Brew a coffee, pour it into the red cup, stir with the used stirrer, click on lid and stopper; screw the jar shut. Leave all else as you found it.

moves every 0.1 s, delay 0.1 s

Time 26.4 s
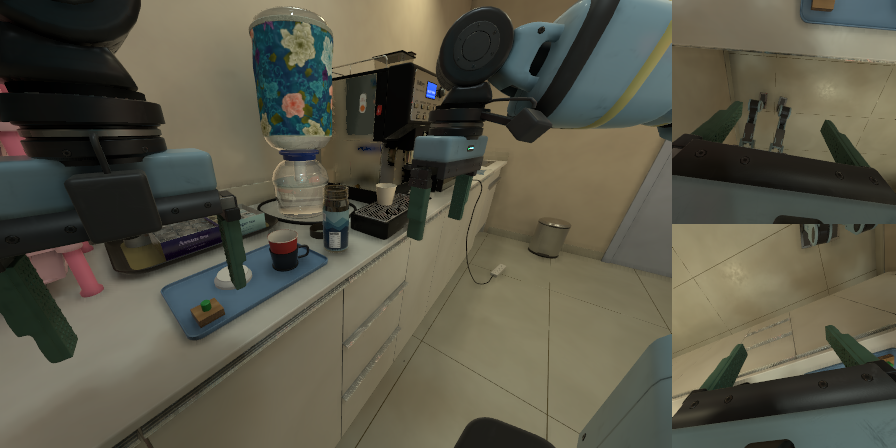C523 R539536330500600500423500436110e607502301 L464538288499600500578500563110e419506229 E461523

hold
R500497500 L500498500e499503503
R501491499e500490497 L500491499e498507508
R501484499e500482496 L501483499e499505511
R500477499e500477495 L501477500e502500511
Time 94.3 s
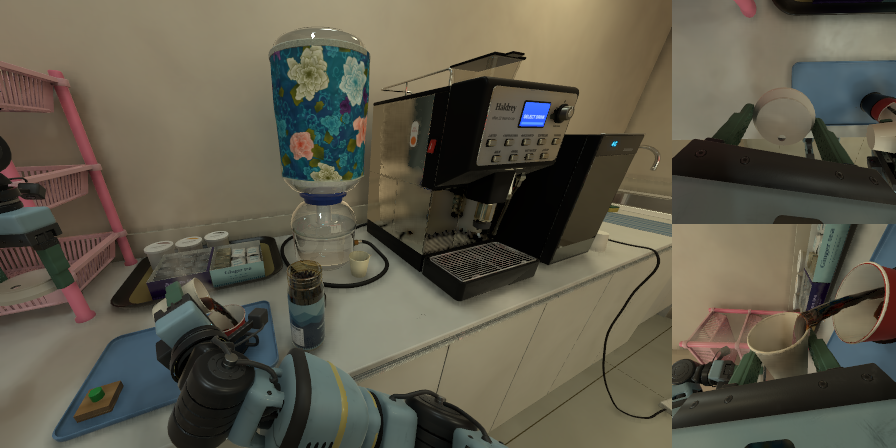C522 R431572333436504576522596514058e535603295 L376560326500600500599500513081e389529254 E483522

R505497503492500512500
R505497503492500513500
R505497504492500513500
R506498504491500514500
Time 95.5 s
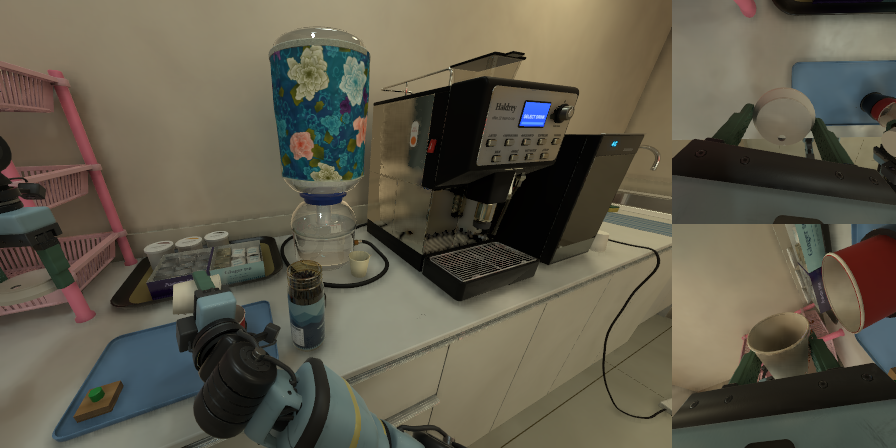C522 R436570337435497576481597487058e536612287 L376560326500600500599500513081e389529254 E483522

hold
hold
hold
hold
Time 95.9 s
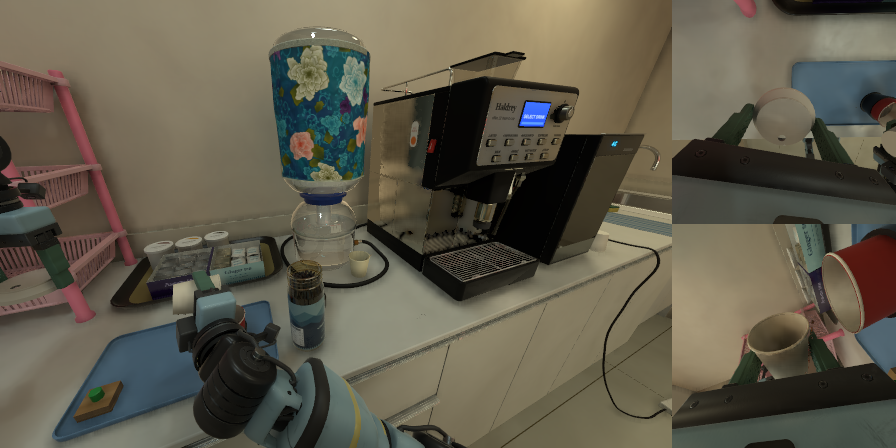C522 R436570337435497576481597488058e536612287 L376560326500600500599500513081e389529254 E483522

hold
hold
hold
hold
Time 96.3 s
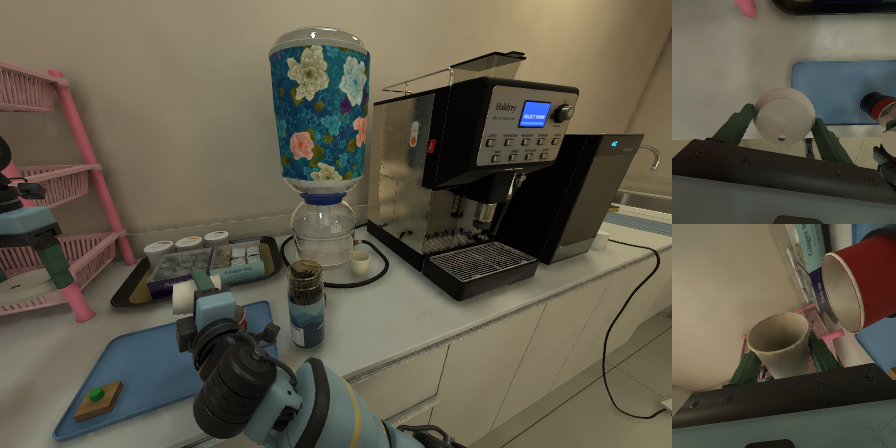C522 R436570337435497576481597488058e536612287 L376560326500600500599500513081e389529254 E483522

hold
R498500498504500494500
R495500496509500486500
R491500494514500479500
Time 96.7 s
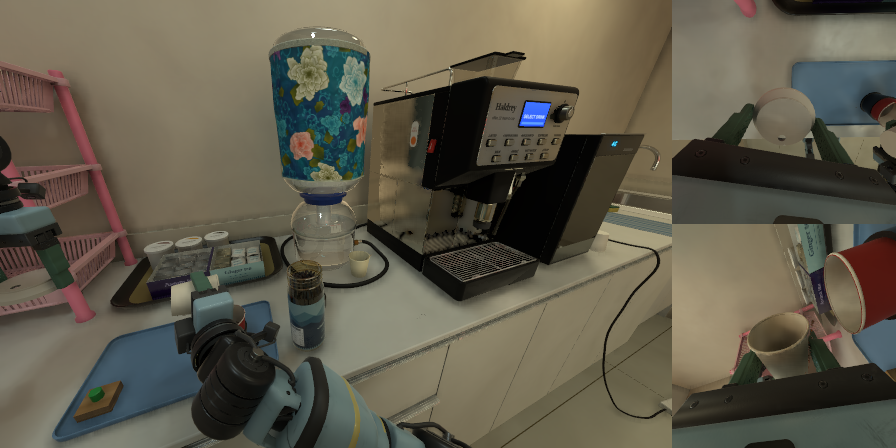C522 R435570336435498576487599492058e536611287 L376560326500600500599500513081e389529254 E483522

R490501494517500474500
R490500494518500472500
R491500494517500472500
R490500493518500471500
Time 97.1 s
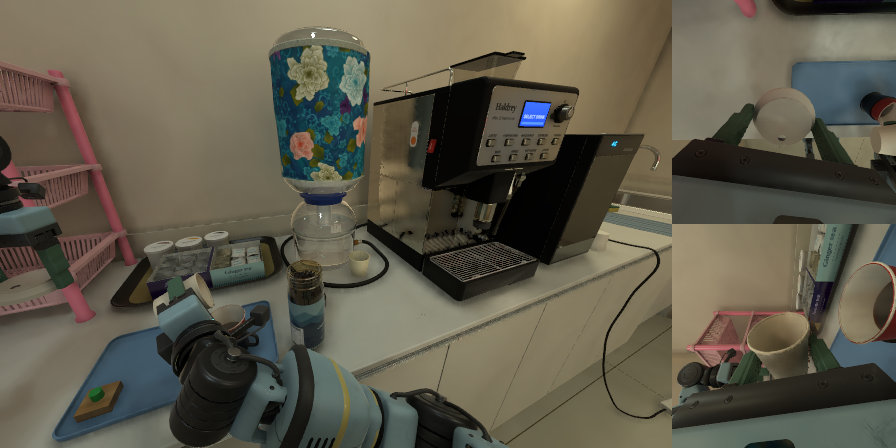C522 R430570333436505577530593519058e535600297 L376560326500600500599500513081e389529254 E483522

R490500493519500470500
R490500494519500470500
R492500495519500469500
R494501496520500469500
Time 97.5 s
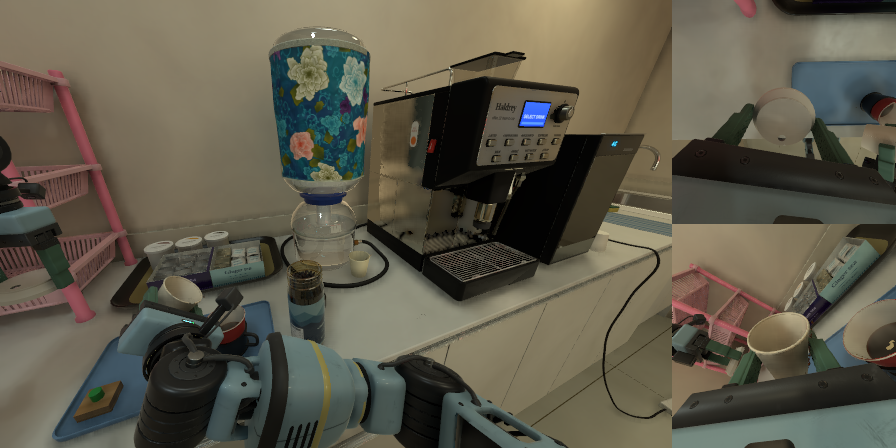C522 R426570330440511579567561542058e531587302 L376560326500600500599500513081e389529254 E483522

R495500497520500469500e493468510
R499498498519500470500
R503495500517500473500
R508491502512500480500
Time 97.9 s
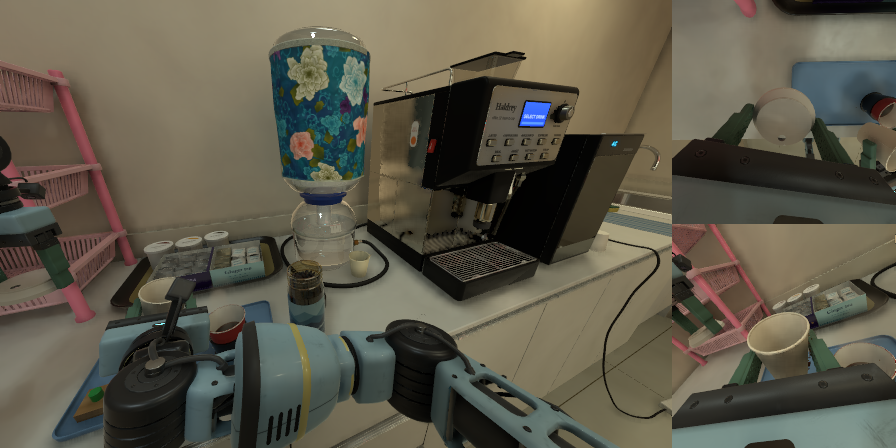C522 R426569330445513583584513553058e529574306 L376560326500600500599500513081e390529254 E483522

R514486504507500488500
R523478507503501495500
R532470511
R538464513500501500500
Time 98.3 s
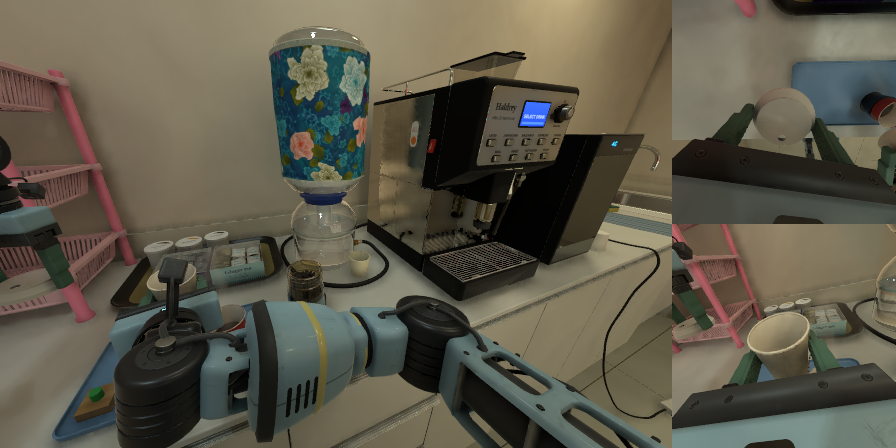C522 R435560333447513584585500553058e536568310 L376560326500600500599500513081e390529254 E483522

R540462514
R541463514500501500500
R542465515500502500500
R545470516
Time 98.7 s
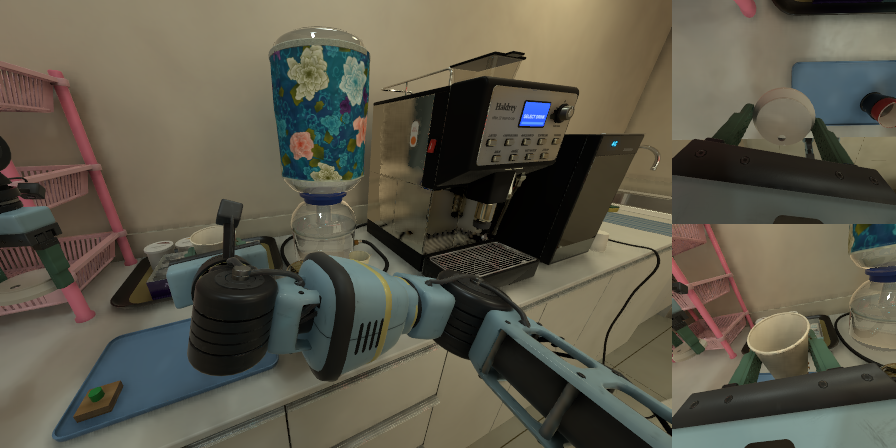C522 R451546338448514584585500552058e547562314 L376560326500600500599500513081e389529254 E483522

R548476517500501500500
R551483519500502500500
R552489520
R553496521500504500500
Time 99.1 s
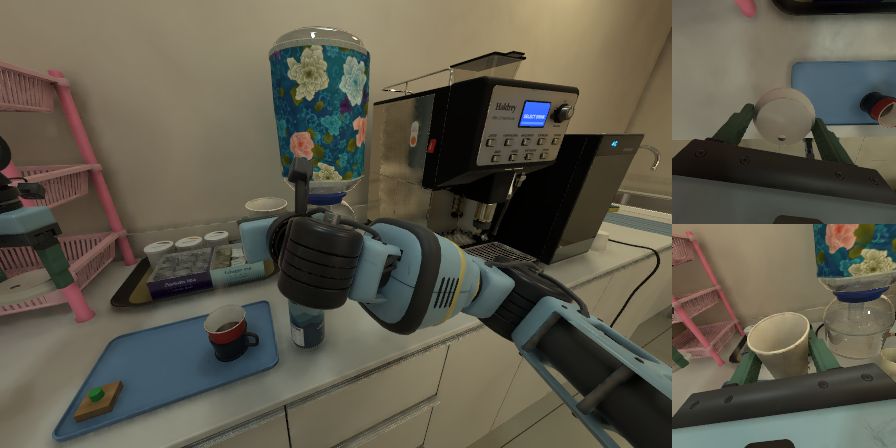C522 R475536346450514586586500550058e571558316 L376560326500600500599500513081e389529254 E483522

R554502522500507500500
R553508522500508500500
R553512522500507500500
R552515522500507500500
